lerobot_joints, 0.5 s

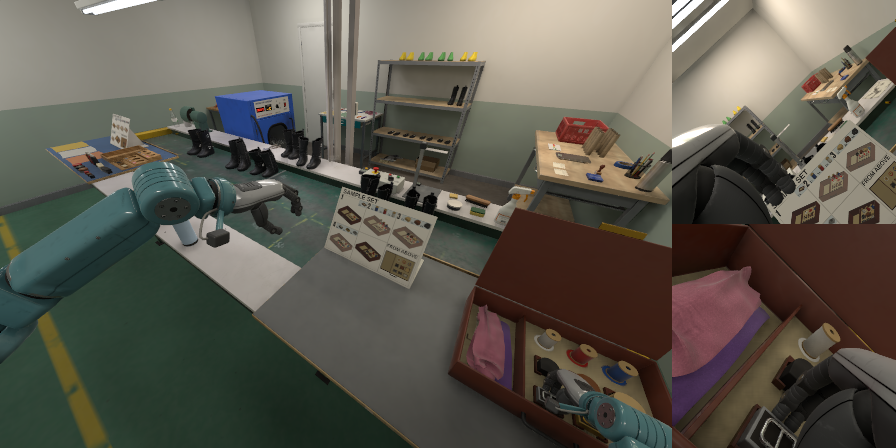R joints -14 12 37 93 19 -51 -1, 287 -537 57, 0 -1 -100, 83 -56 1, 30, tips 15 26 124, 20 71 125, 4 71 125. L joints 60 47 -49 116 60 -55 18, 500 109 454, 31 -28 -91, -66 62 -42, 41, tips 15 -19 124, 21 -75 125, 4 -75 125. Torso joints 543. Base. Head 0 37. Camera 103 0 744, 80 0 -60, 0 -100 0
{"right_j1.pos": -14.4, "right_j2.pos": 12.4, "right_j3.pos": 37.1, "right_j4.pos": 93.3, "right_j5.pos": 19.3, "right_j6.pos": -51.0, "right_j7.pos": -1.3, "right_grip.pos": 32, "right_thumb_x.pos": 15.5, "right_thumb_y.pos": 25.7, "right_thumb_z.pos": 123.6, "right_index_x.pos": 20.4, "right_index_y.pos": 70.6, "right_index_z.pos": 125.2, "right_middle_x.pos": 4.1, "right_middle_y.pos": 71.4, "right_middle_z.pos": 125.5, "left_j1.pos": 60.4, "left_j2.pos": 46.7, "left_j3.pos": -48.7, "left_j4.pos": 116.2, "left_j5.pos": 60.2, "left_j6.pos": -55.1, "left_j7.pos": 18.3, "left_grip.pos": 43, "left_thumb_x.pos": 15.3, "left_thumb_y.pos": -18.8, "left_thumb_z.pos": 124.1, "left_index_x.pos": 21.0, "left_index_y.pos": -75.0, "left_index_z.pos": 125.3, "left_middle_x.pos": 4.3, "left_middle_y.pos": -75.2, "left_middle_z.pos": 125.2, "t1.pos": 543.3, "forward.pos": 0.0, "left.pos": 0.0, "turn_left.pos": 0.0, "pan.pos": 0.1, "tilt.pos": 37.2}

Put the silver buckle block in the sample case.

{"right_j1.pos": -14.4, "right_j2.pos": 12.3, "right_j3.pos": 37.0, "right_j4.pos": 93.0, "right_j5.pos": 19.3, "right_j6.pos": -50.7, "right_j7.pos": -1.4, "right_grip.pos": 36, "right_thumb_x.pos": 15.2, "right_thumb_y.pos": 23.4, "right_thumb_z.pos": 124.1, "right_index_x.pos": 20.5, "right_index_y.pos": 72.5, "right_index_z.pos": 125.2, "right_middle_x.pos": 4.1, "right_middle_y.pos": 73.3, "right_middle_z.pos": 125.4, "left_j1.pos": 60.4, "left_j2.pos": 46.7, "left_j3.pos": -48.7, "left_j4.pos": 116.2, "left_j5.pos": 60.2, "left_j6.pos": -55.1, "left_j7.pos": 18.4, "left_grip.pos": 43, "left_thumb_x.pos": 15.6, "left_thumb_y.pos": -19.5, "left_thumb_z.pos": 124.1, "left_index_x.pos": 21.0, "left_index_y.pos": -74.5, "left_index_z.pos": 125.3, "left_middle_x.pos": 4.4, "left_middle_y.pos": -75.3, "left_middle_z.pos": 125.2, "t1.pos": 543.3, "forward.pos": 0.1, "left.pos": -0.1, "turn_left.pos": 0.0, "pan.pos": 0.2, "tilt.pos": 37.1}
